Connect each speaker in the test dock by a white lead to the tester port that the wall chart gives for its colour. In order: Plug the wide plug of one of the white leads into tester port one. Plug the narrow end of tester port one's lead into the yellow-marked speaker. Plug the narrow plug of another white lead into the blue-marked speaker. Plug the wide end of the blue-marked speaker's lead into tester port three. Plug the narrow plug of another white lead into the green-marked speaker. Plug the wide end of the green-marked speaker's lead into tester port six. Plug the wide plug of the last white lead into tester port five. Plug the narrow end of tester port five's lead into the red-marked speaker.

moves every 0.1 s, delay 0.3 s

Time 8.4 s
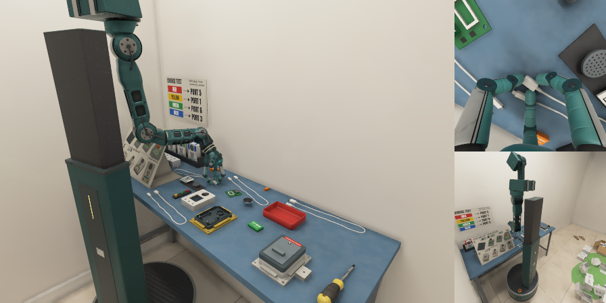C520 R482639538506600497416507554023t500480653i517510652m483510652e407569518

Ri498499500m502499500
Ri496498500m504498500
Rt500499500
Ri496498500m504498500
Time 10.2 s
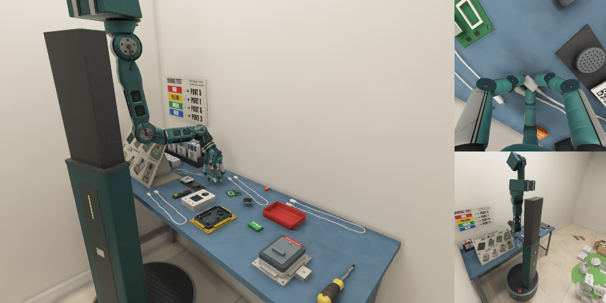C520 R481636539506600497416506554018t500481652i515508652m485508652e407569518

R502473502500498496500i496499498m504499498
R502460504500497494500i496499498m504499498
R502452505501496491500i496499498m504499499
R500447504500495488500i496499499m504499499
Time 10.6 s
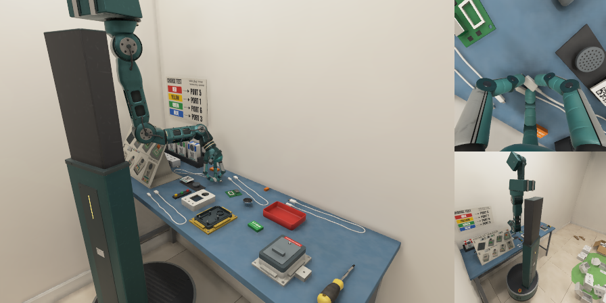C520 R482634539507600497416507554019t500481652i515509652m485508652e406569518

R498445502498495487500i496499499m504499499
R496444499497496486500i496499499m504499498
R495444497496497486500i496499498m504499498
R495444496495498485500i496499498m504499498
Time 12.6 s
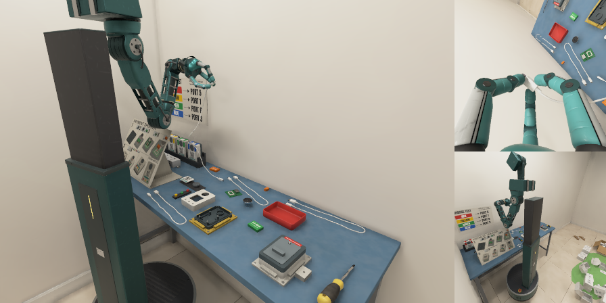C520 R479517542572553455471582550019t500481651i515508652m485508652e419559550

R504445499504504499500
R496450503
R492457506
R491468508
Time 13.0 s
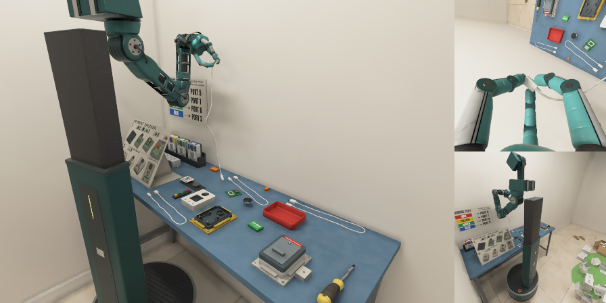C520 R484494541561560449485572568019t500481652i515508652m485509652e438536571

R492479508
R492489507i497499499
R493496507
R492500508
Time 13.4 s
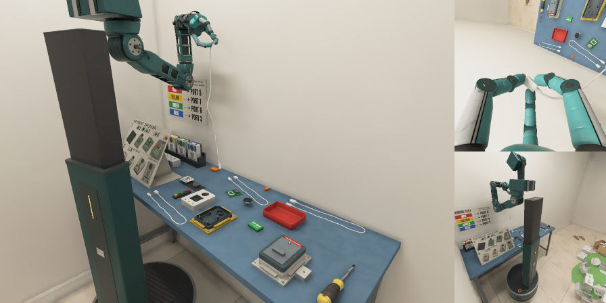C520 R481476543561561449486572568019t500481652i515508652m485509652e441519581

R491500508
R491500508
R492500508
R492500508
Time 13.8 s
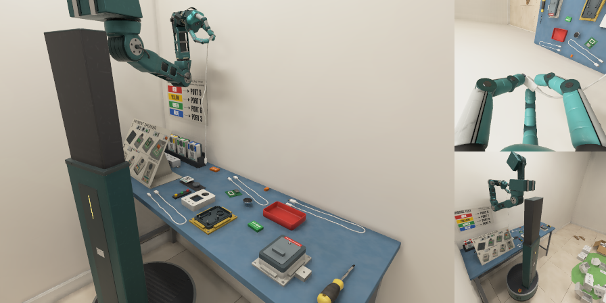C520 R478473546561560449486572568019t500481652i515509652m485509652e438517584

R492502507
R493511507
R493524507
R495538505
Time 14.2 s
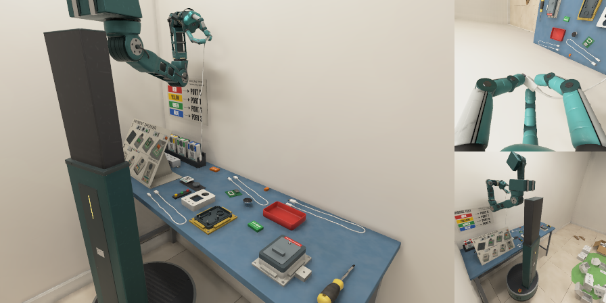C520 R474473550562560449486572568019t500481652i515509652m485509652e434517586

R496548504
R491548509503495501500
R484543517506488502500m504499498
R478540523507484502500m504499498
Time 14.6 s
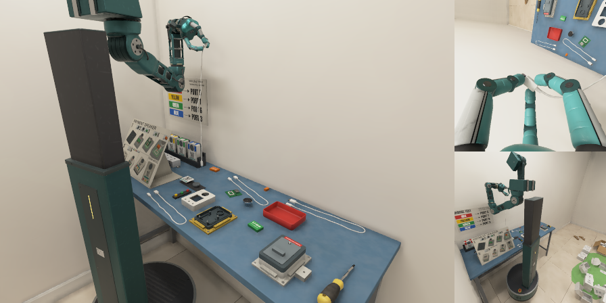C520 R471482553562560449486572568019t500481652i515509652m485509652e429525583

R476541526507483501500i497499499
R476542527507482501500i497499499m503499499
R477544527508482502500
R479545526508482502500
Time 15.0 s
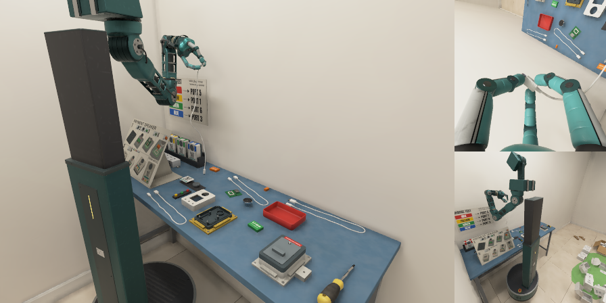C520 R466502559567564463475567569019t500481652i515509652m485508652e417541576

R479545526508482502500
R478545526508482503500
R477545526508482504500
R477546526508483505500
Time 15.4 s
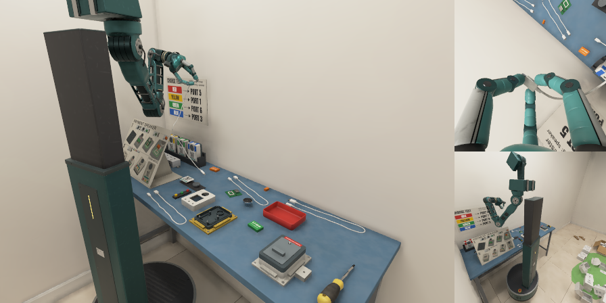C520 R456521572573567489456560567019t500481652i515509652m485508652e404553564

R478546526509484506500
R480546525510485507500
R480546525511485508500
R480544525512485508500
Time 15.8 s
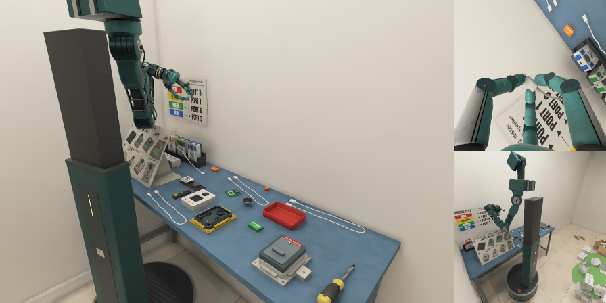C520 R446540584570570515437550559019t500481652i515509652m485508652e398563548

R478541527513486509500
R475534530515487511500
R473527533516488513500
R471522536517491515500
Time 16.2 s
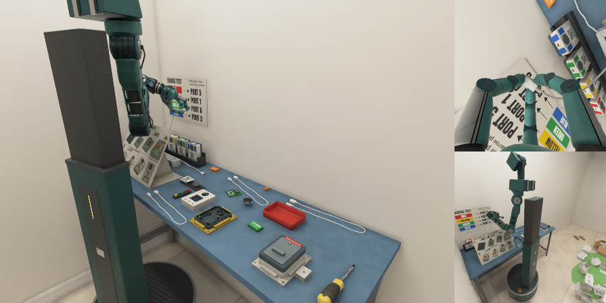C520 R437560596556572540421534550019t500481652i515509652m485508652e397568532

R469518538517495518500
R470514538515499521500
R471513538513503523500
R474512536511507524500
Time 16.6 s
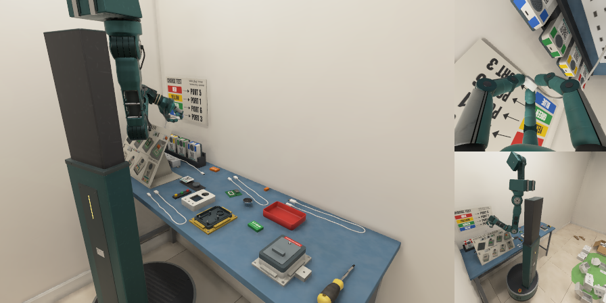C520 R425573610535568564409508541019t500481652i515509652m485508652e398569524

R476512534509510525500
R479511531506512524500
R480512528504514523500
R481513525502516522500
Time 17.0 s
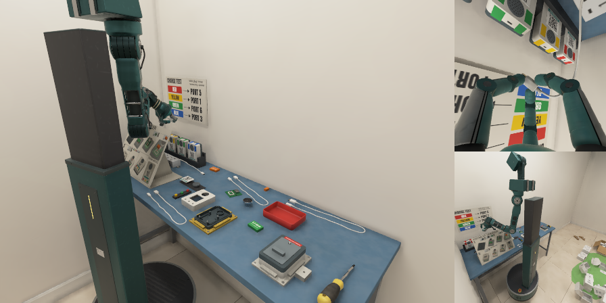C520 R412579626517563576415471543019t500481652i515509652m485508652e397568531

R481515522500518522500
R482516519498519521500
R483518516497520519500
R484520512496521517500
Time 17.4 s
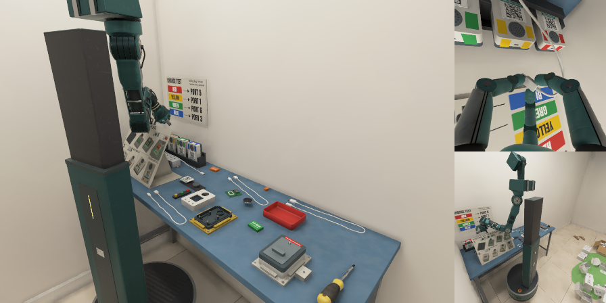C520 R403585638512562577440442556019t500481652i515509652m485508652e395565543

R485522509495522516500
R486525505494523515500
R486527502494524514500
R487529499494525512500
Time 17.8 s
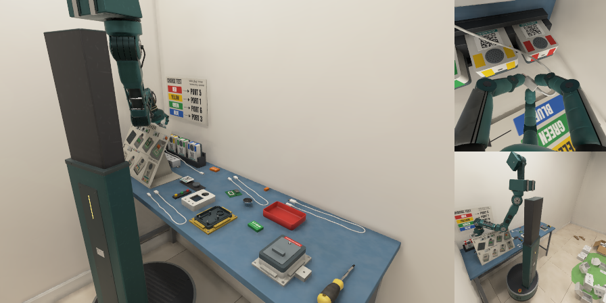C520 R395593645516569571478433570019t500481652i515509652m485508652e393560554

R489530496494525511500
R490530493494525510500
R491528492495524509500
R495519494497516505500
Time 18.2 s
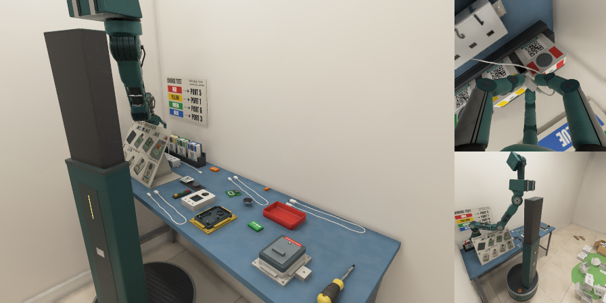C520 R389605646525578557518438577019t500481652i515509652m485508652e391555562

R499507497499506502500
hold
hold
R497511495498509503500
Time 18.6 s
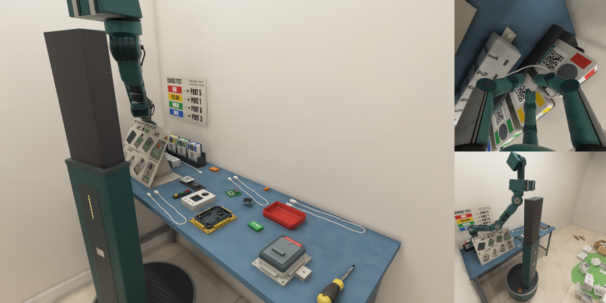C520 R386617642532585542548447570019t500481652i515509652m485508652e389551566

R495521492496518505500
R496516494497514504500
R498505498
hold
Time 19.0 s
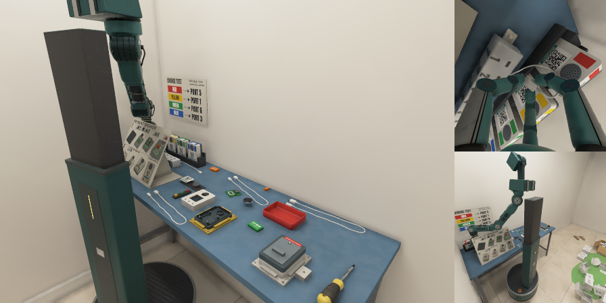C520 R386619641532586539553449568019t500481652i515509652m485508652e389551567

hold
hold
hold
R501504500
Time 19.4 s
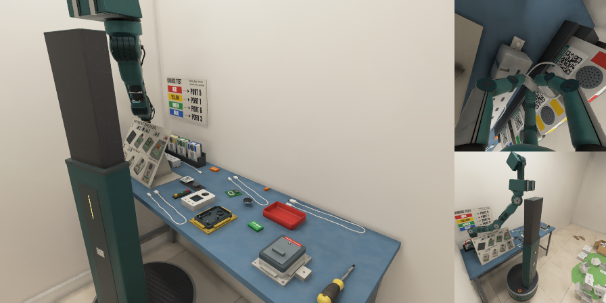C520 R384623640534588533563453562019t500481652i515509652m485508652e389550568

R501507500
R502507500
R502505499
R502504498
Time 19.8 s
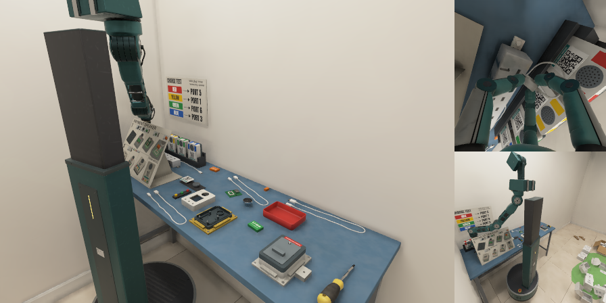C520 R385623639534588533563453562019t500481652i515509652m485508652e389550568

R501504498
R501504499
R500503499
R499502499499500501500
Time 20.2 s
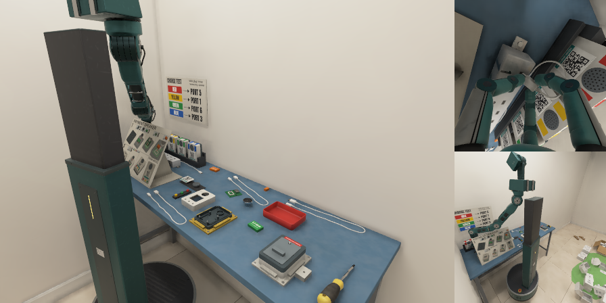C520 R385626639534588533563453562019t500481652i515509652m485508652e389550568

R498500498
R497498498499500502500
R496498497498500502500
R497498497
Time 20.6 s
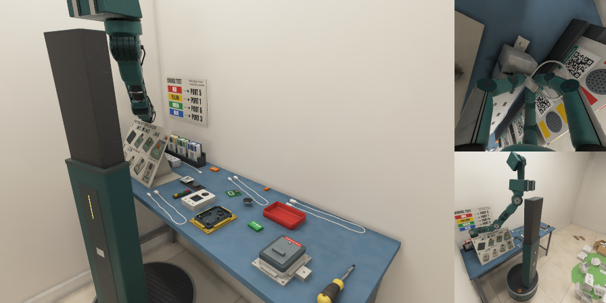C520 R385627639533589532563454562019t500481652i515509652m485508652e389549569

hold
hold
hold
R499499499499500501500
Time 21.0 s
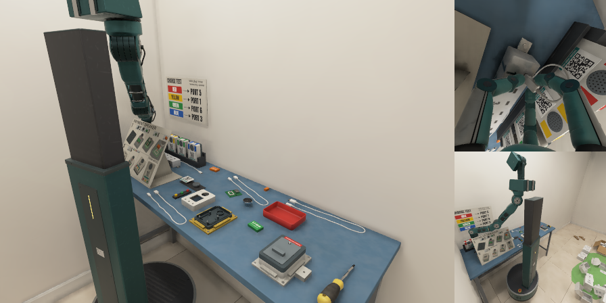C520 R384626638531590531564456563019t500481652i515509652m485508652e389549568

R497499497
R496499496499500502500
R496499496498500502500
R497499498
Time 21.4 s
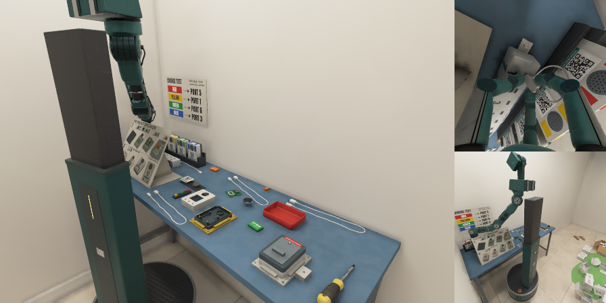C520 R384626637531590530564457563019t500481652i515509652m485508652e389549568

hold
R500500500
hold
hold
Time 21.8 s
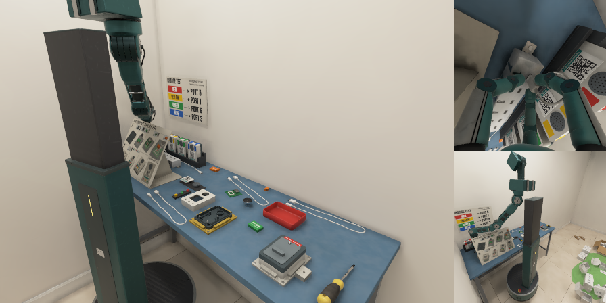C520 R382626636529591528565459564019t500481652i515509652m485508652e389550568

hold
hold
hold
hold
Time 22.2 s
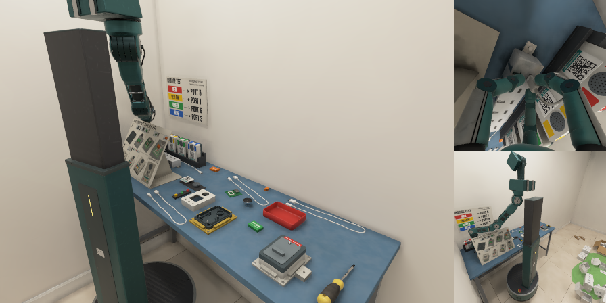C520 R382626636529591528565459564019t500481652i515509652m485508652e389550568

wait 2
Rt500508496i487493493m512493493
Rt500519490i475485483m525485483
R500501500t500527483i464479469m536479469
Rt500520487i465480469m535480469
Rt500509494i464480468m535480469
R500500500t500507495
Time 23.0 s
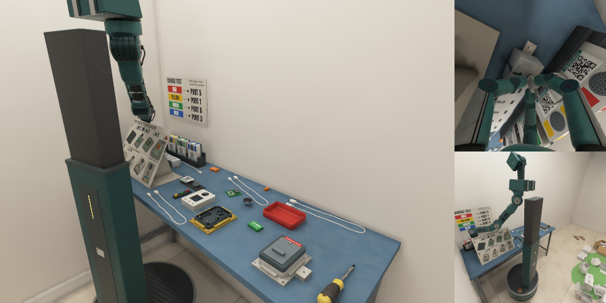C520 R382626636529591528565459564011t500490648i514508651m487508651e389550568

hold
hold
Ri464480468m535480468
Ri464480468
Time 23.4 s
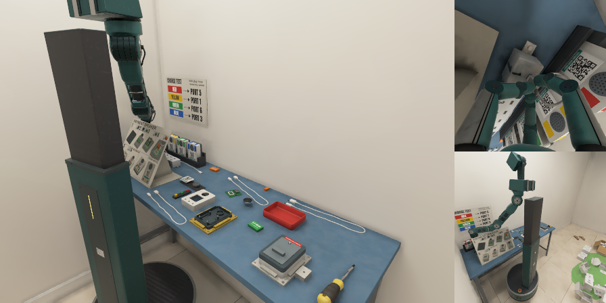C520 R383626636529591528565459564004t500499643i513508651m487507651e389550568

R500501499i464480468m536480468
R499502499i464480467m536481468
R499504499i464480467m536481468
R499505499i464481467m536481468
R499507499t500506496i464481468m536481468
R500509499i464481468m536481468
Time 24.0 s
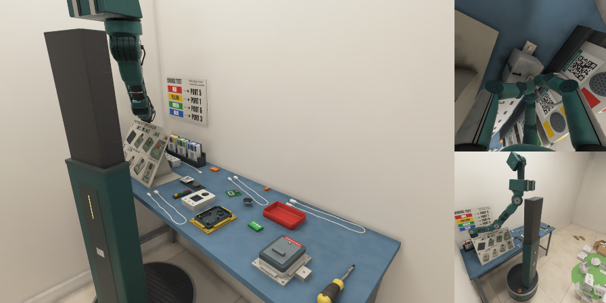C520 R383626636529591528565459564004t500499643i513508651m487507651e389550568

R500510499i464481468m536481468
R500509498i464481468m536481468
R499507498i464481468m536482469
R499507498i464481468m536482469
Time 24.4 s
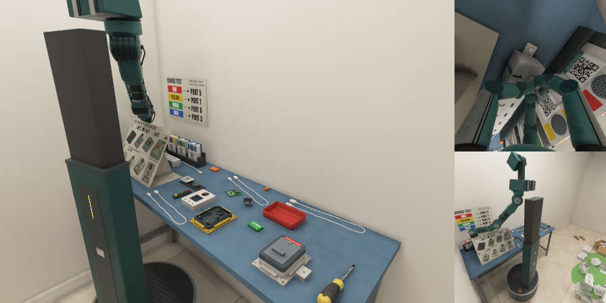C520 R382628636529591529565459564003t500499642i513507651m487507650e389549569

Rt500505497i464482468m536482469
R500503499i463482468m536482469
R500499499i463482468m536482469
R500498499i464482469m537482468
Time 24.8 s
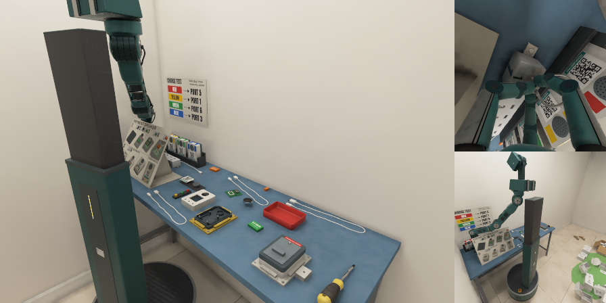C520 R382629636530591529565458563003t500499642i513507651m487507650e389549569

R500498499i464482469m537482468
Ri464482468m537482468
Ri463483468m537482467
Ri463483468m537482467
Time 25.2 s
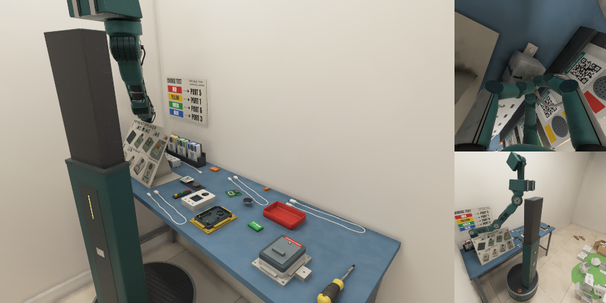C520 R383628636529591528565459564004t500499643i513507651m487507650e389549569

Ri463483468m537482467
Rt500504497i470486478m530486477
Rt500501499i489495494m511495494
Rt500499500i500500501m500500501
Rt500499500i501500500m499500500
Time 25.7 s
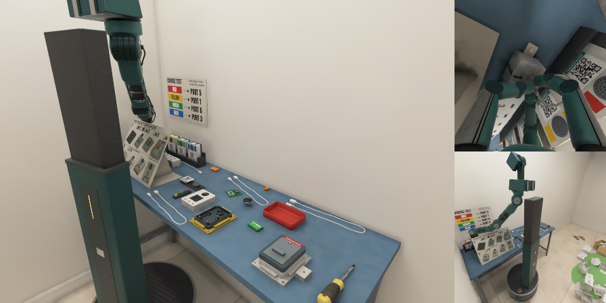C520 R383628636529591528565459564004t500498643i513508651m487507651e389549569

Rt500498500i501500499m499501499
R500499500m500500499
hold
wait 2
Rm501499499
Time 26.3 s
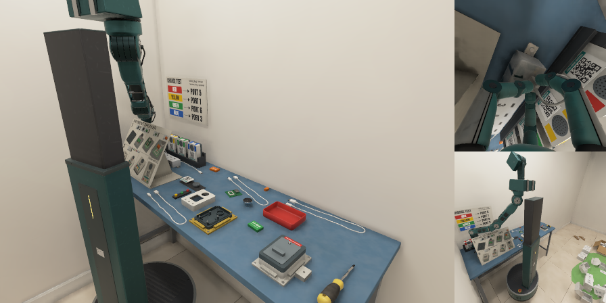C520 R382628636529591528565459564010t500496643i516509651m485509651e389549569

Ri498499499
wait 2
R501488501
R501475503500499501500
R502465508502496500500i498499500
R503460513505493498500t500493504i501501501m499501501
R503454519510489495500t500489507i503502502m497501502
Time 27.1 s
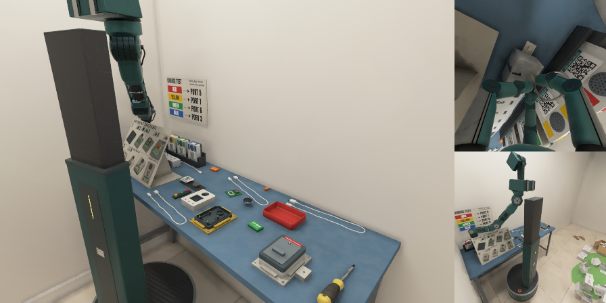C520 R383624636529591528565459564009t500496643i515509651m485509651e389550568

R502450522513486492500t500485507i505503501m495503501
R502448521515484490500t500488505i505503501m495503501
R502447521516482489500
R502447520515481488500t500496502
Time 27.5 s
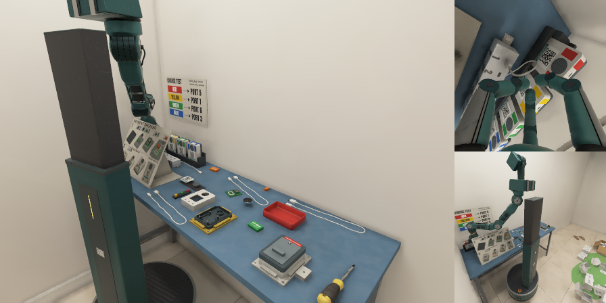C520 R384606643528587542555450567016t500488648i516509652m484509652e390551567

R501448520515481487500t500498501
R500453519514480486500
R500458518512479485500t500503500i498499500m502499500
R499463516510478484500t500505500i496498500m504498500
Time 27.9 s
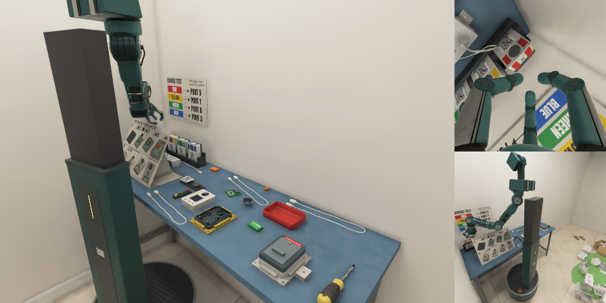C520 R384583653526570567527429565029t500478652i520512652m480512652e388552565

R499469515508478483500
R499476513506479482500t500501500i499499500m501500500
R500481511505479480500t500506497i492495496m508496496
R499486508503480480500t500501500i499499500m501499500
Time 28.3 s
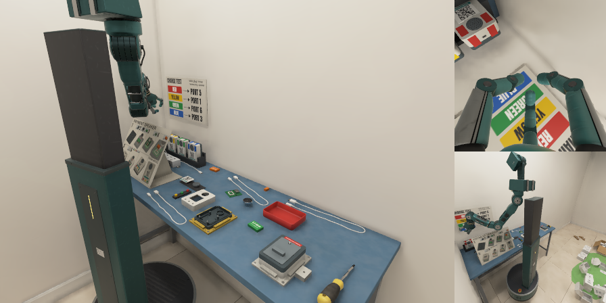C520 R384565660515553584490417554024t500481653i518510652m482510652e387552565

R499490505502481479500t500504498i495497498m505497498
R500494502500481478500t500507497i491495496m509495496
R500498499498481478500t500498501i502501501m498501501
R501500497497482478500
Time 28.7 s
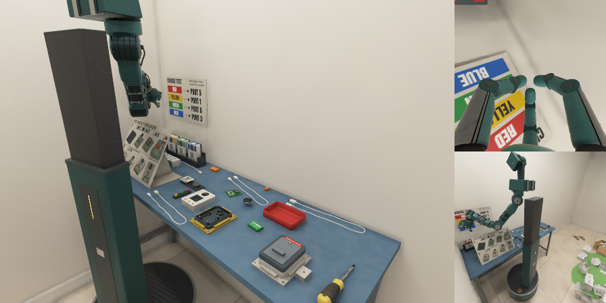C520 R383557665502545589452422541015t500484651i514508651m486508651e387551566

R502502494496483477500m494504504
R502504490495485476500i503502502
R502506487494486476500
R502506483493486476500
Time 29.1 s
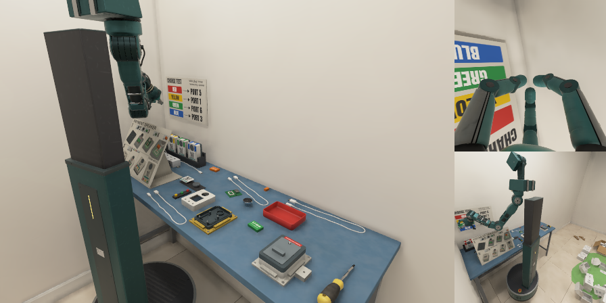C520 R383556664493549587420445525016t500483652i514508651m486508651e387552564

R503506479492487476500
R503505474491489475500
R502503470490491475500
R501501464489492475500
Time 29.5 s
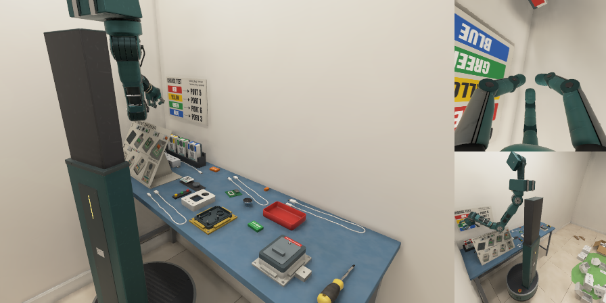C520 R384559658494560580403478509019t500482652i516509653m485509653e387555560

R499500459488494475500
R495496453488496476500
R491493448488498478500
R486492446489500481500
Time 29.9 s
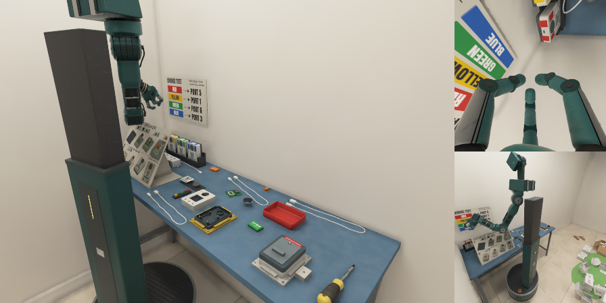C520 R386560644508571570401515496019t500482652i516509653m485509653e385559553

R482492447490502485500
R479492451491503489500
R479493459493503493500
R486496476
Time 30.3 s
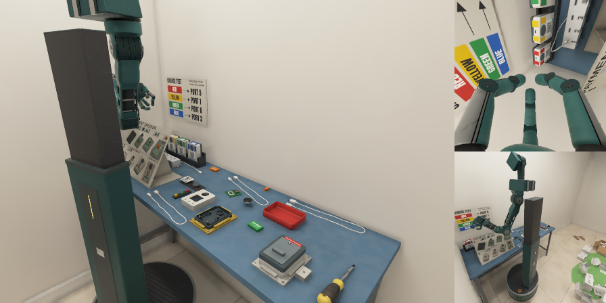C520 R382557621529576558411543489019t500482652i516509653m485509653e380562544

R494498492
hold
hold
hold
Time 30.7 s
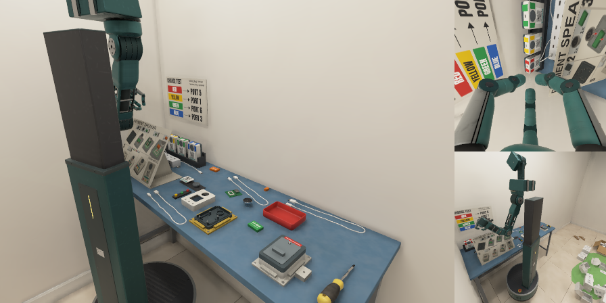C520 R375555607538577552415550488019t500482652i516509653m485509653e374562539

R500500500
B496500496
B486500485
R500500499500500499500 B472501469
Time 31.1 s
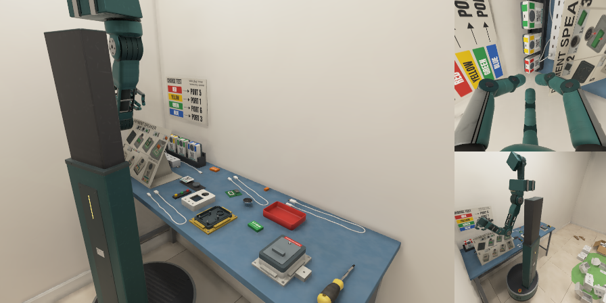C520 R375555607538577551414550488019t500482652i516509653m485509653e374562540

B458502454
R498498494 B447503444
B442503439
B441503439
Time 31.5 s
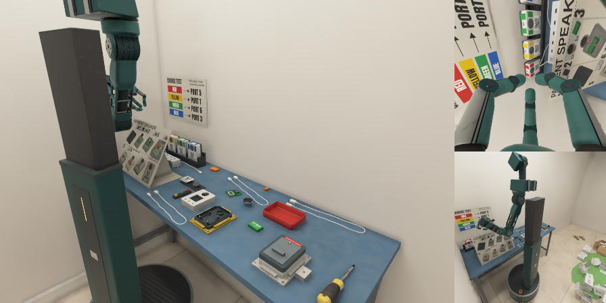C520 R379555602541577548414550493019t500482652i516509653m485509653e373562535

B444503441
B453502449
B465502462
B478501478
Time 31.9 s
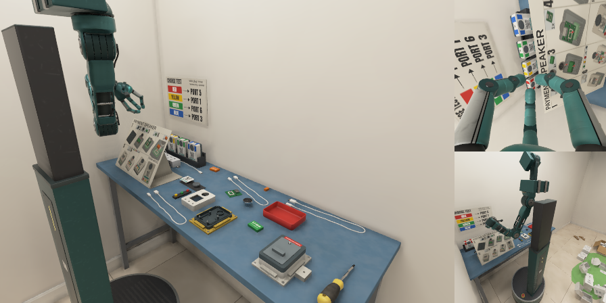C520 R382555580549577541414551509019t500482652i516509653m485509653e366562518

B494500491
R502501503 B510500488
B523500472
R505502504 B534499454
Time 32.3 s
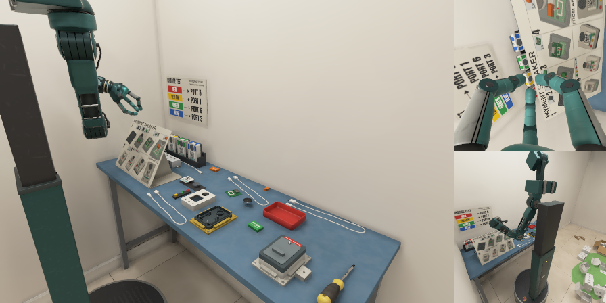C520 R383555569553577536416551517019t500482652i516509653m485509653e360562507

B544498440
B551497432
B553497430
R502500499 B553497431
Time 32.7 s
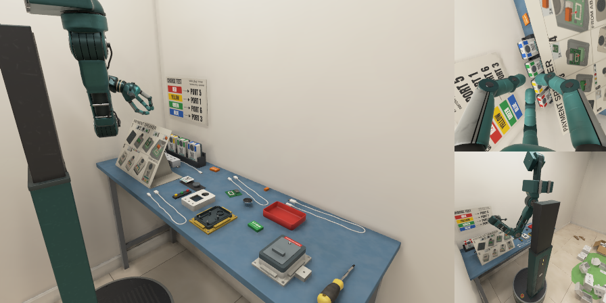C520 R401555574557577530418551525019t500482652i516509653m485509653e370562512

B548497437
B540498447
B529499462
B517499478
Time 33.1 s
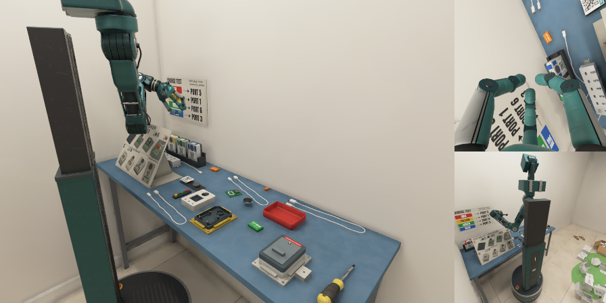C520 R443555577561577518424551541019t500482652i516509653m485509653e398562522

R494498499
hold
hold
hold
